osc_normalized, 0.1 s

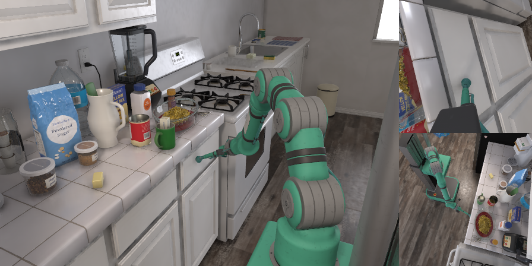R 630 -497 803, 83 -15 -53, -52 9 -85, 40. Camera 1 684 1553, 42 -81 -42, -89 -45 -2

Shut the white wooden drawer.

[-0.081, 0.010, 0.042, 0.000, 0.009, 0.001, -1.00]
